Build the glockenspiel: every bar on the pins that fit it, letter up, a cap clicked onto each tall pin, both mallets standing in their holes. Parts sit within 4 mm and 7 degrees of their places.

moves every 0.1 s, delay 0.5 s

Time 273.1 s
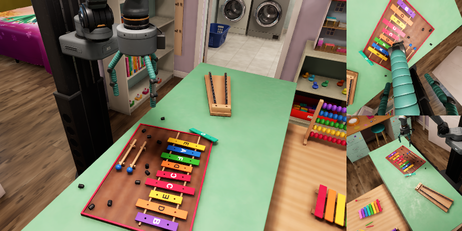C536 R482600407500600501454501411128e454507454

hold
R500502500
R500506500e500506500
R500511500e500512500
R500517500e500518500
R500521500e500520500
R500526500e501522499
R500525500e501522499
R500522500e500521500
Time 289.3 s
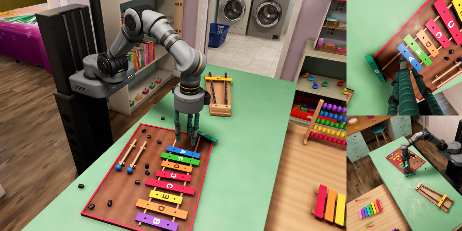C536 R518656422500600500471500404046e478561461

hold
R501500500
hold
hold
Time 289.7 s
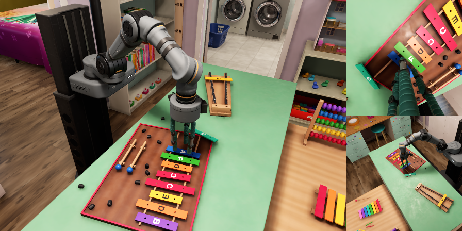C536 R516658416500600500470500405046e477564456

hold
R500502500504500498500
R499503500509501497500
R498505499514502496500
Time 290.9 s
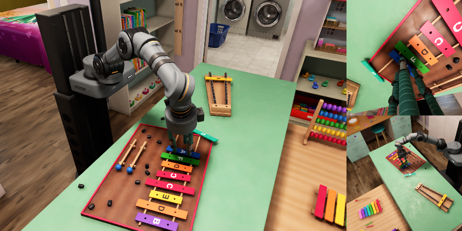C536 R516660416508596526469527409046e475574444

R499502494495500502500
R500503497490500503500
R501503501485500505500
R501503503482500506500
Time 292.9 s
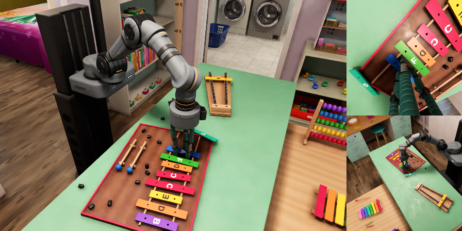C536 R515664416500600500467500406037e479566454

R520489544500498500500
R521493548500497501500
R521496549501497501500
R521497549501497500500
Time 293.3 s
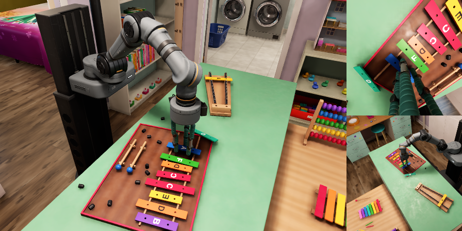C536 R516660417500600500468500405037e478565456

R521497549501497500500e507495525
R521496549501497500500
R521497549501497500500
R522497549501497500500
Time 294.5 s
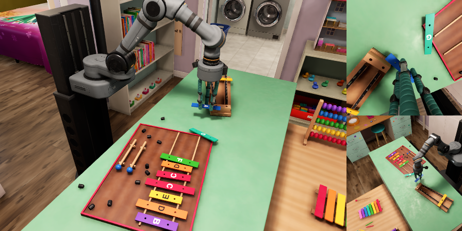C536 R543653478499600500480500402037e491556490

R521497549501497500500
R521497548500496500500
R520498546500497499500
R518499542500498499500
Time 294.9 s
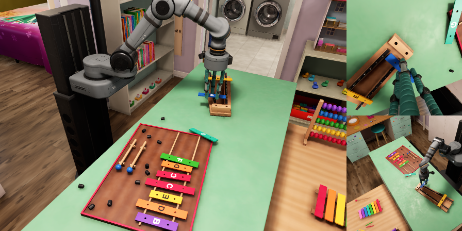C536 R552651499499600500484500401037e497558502

R512502529
R507507515501499500500
R503506505
hold
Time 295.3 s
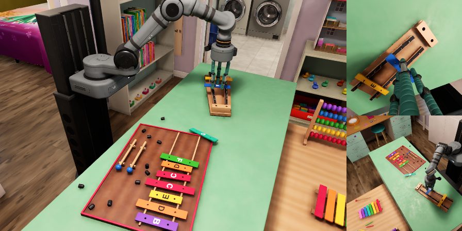C536 R561650520499600500488500401037e504562514

R500499500500500499500
hold
hold
hold
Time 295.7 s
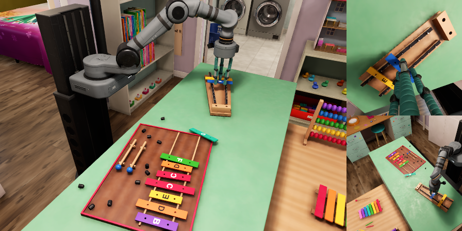C536 R566652531499600500490500400037e509567523

hold
R500501500
R500504500
R500506500499500501500
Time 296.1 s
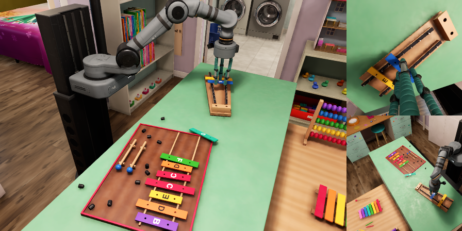C536 R566652531500600500490500400037e509566523

R500506500
R500506500
R500506500
R500505500
R500505500
R500506500
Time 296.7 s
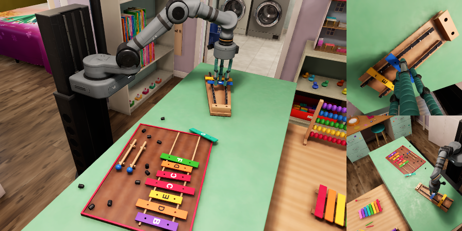C536 R566653530500600500490500400037e510567523

R500506500
R500505500
R500504500
hold
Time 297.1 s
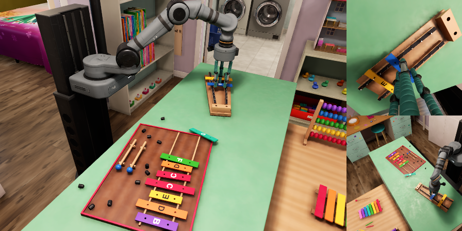C536 R566656531499600500490499400037e510568523

R500501500
hold
hold
R500500500500500500510
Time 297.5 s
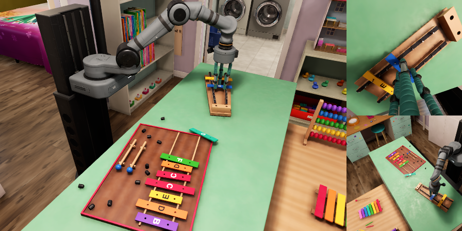C536 R566658531499600500490500400037e511569523

R500500500500500500509
hold
hold
R500497500
R500488500
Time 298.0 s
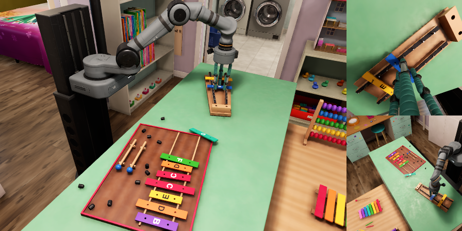C536 R566659531499600500490500400037e511569523

R498481493
R493481478500501500500
R488486463500502500500
R485494453500502500500
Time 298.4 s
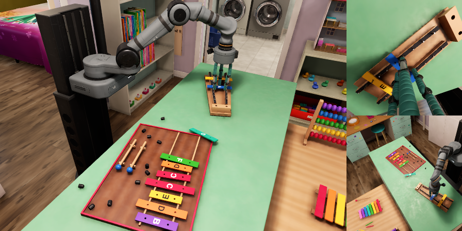C536 R566659531499600500490500400047e511569523

R483500449500502500500
R483503448
R483503448500502501500
R483503449
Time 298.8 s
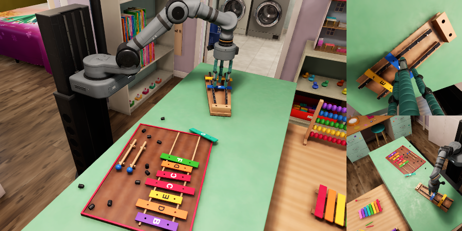C536 R565653527499600499490499401046e508566521

R483503449500502500500
R483502448499502500500
R483502448499502500500
R483503448500502500500
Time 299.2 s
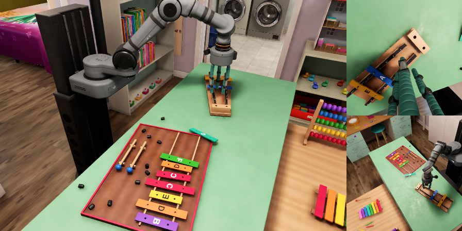C536 R558652506500600500487500401046e502561508

R483503449500502500500
R483503448500503500500
R483503449
R483503448499502501500
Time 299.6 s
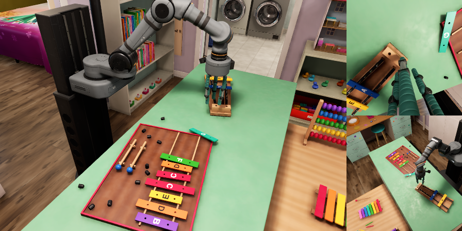C536 R550653484500600500484500401046e497559495

R484503448499502500500
R483503448499502500500
R483503449500502500500
R483503449500502500500
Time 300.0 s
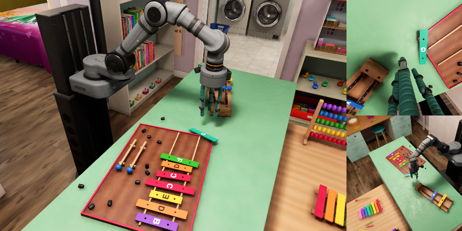C536 R543654462500600500481500402046e492560483

R483503448499502500500
R483503448499502500500
R483503450500503500500
R484503452
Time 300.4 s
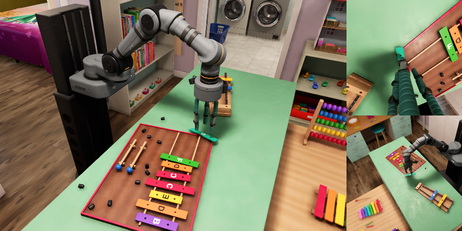C536 R536655439500600500478500402046e489564470

R486503458499502499500
R491504470
R495504482
R499502493
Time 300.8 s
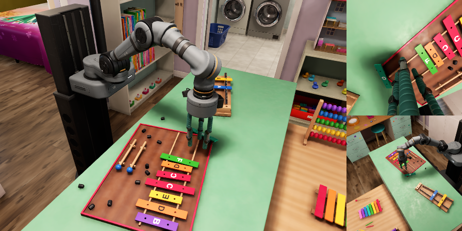C536 R528656417499600500475500403046e486571456

hold
hold
R500500500
hold
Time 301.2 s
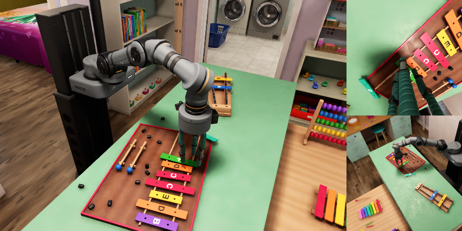C536 R522658400500600500472500404046e484583444

B500495500
B500484500
B500470501
B500457501
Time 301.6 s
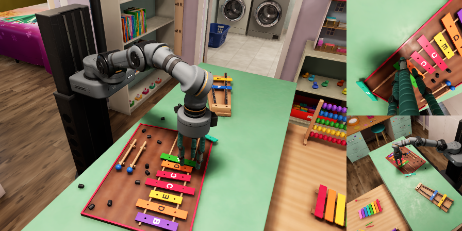C536 R522658398500600500473500404046e484585443

B500447501
B500441501
B500438501
B500438501
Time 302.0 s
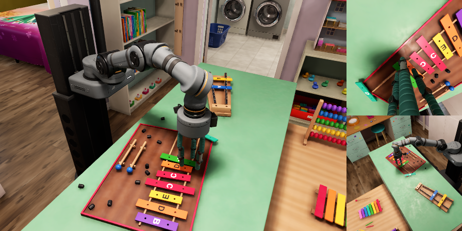C536 R521658396500600499473499404046e483584441

B499440501
B499446501
B500455500
B500467500
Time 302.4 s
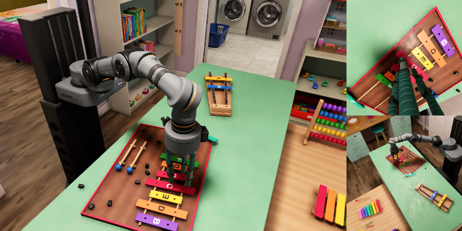C536 R511658377500600500473500404046e473584422

B500480500
B500492500
hold
hold
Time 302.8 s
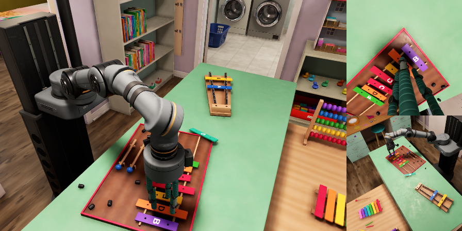C536 R499658354500600500473500404046e461585399

hold
hold
hold
hold
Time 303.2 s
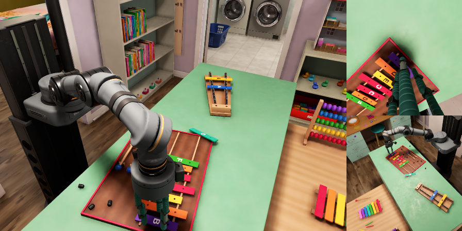C536 R495659345500600500473500404046e457585390

hold
R499500498
R498500497
R498500497500501500500
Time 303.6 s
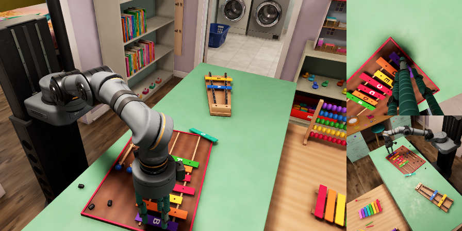C536 R495658346500600500473500404046e457584391

hold
hold
hold
hold
hold
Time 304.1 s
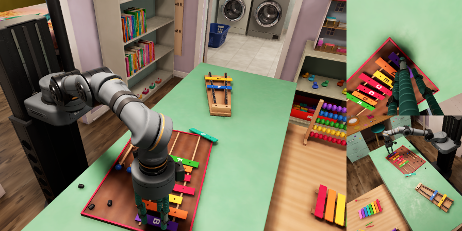C536 R495659345500600500473500404046e457585390

hold
R500501500494500503500
R500501500487500504500
R502501503485500505500
R501501503485500504500
R501504501491500503500
R500505501497500501500
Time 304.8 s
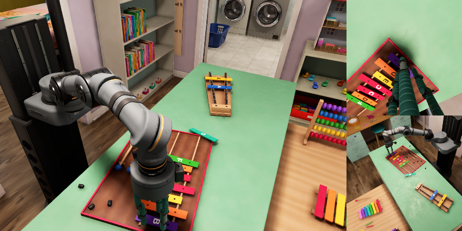C536 R495658345500600500472500404046e457585390

R500505500
hold
R501501501501500500500
R500501501503500499500
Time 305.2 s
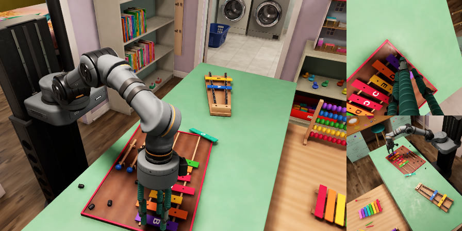C536 R495659345494598480473479406046e459574400

R499503500508500498500
R498505498512500497500
R499507497514499496500
R499506498513500496500
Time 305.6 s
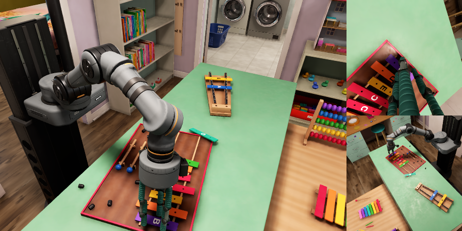C536 R495661345493597477473476407046e459573401

R500504500508500497500
R500501500503500498500
hold
R500500500500500500500
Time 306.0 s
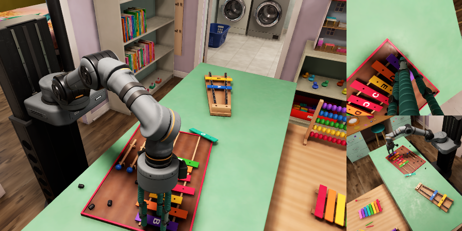C536 R495662345495599487473487405046e458578396

hold
hold
R500500500500500500484
hold
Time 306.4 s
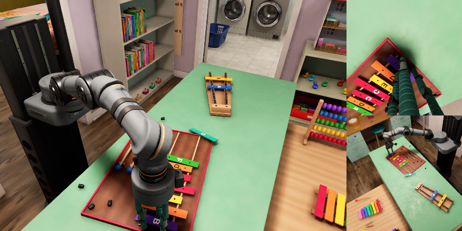C536 R495664345500600500473500404046e457586390

hold
hold
hold
hold
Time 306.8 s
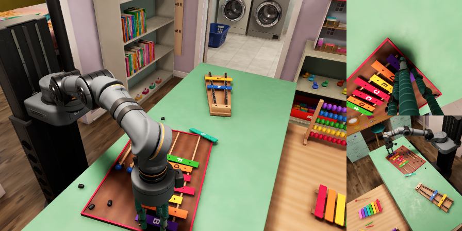C536 R495664345500600500473500404047e457586390

R500499500
R500491502
R502483507
R508481522500499500500
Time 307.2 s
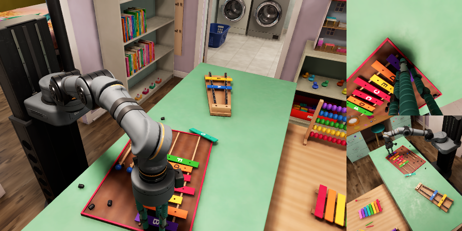C536 R495664345500600500473500404038e457586389

R515484538
R519489549500498501500
R519494553500498501500
R518497553500498500500
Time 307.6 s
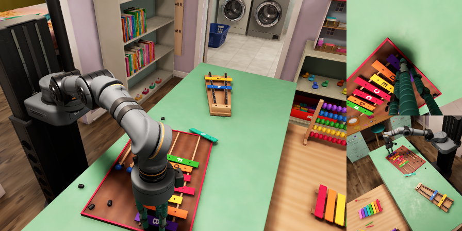C536 R495662345500600500473500404037e457586390

R519498553501498500500
R519498552501498500500
R519498552501498500500
R519498553500498500500
